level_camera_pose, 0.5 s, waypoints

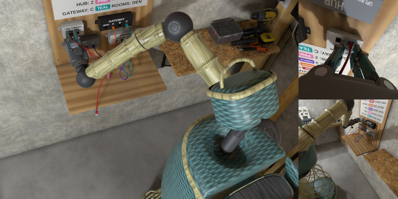R -234 1103 1082, -38 -20 90, -92 1 -38, 23. Base. Camera 2260, 10 82 56, 99 -12 0
R442776521462480590408501462023 B500500500

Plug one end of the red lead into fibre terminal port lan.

R442778518462486591408502462023
